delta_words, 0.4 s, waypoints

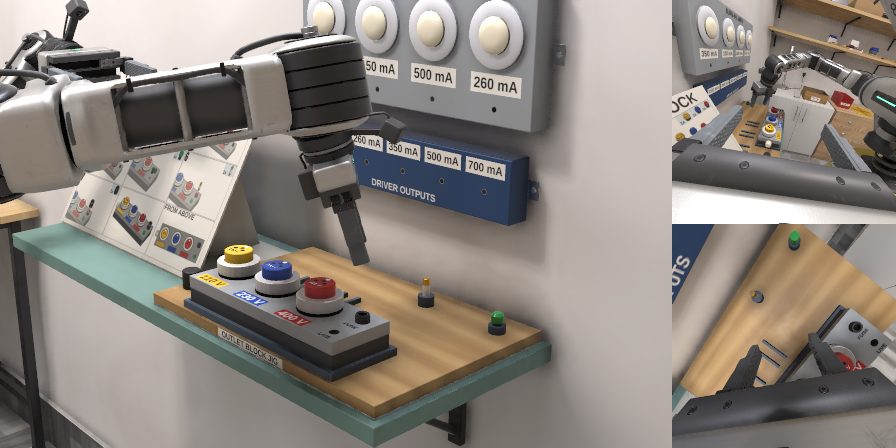R 26 388 1138, 28 96 1, 2 0 -100, 66. L -318 213 1364, 69 7 -72, -73 -1 -69, 110. Camera 506, 0 30 95, 100 0 0

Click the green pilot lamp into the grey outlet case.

R right 114 down 19 near 32 tipaway 4 ccw 31 tipright 12 L right 0 tipaway 0
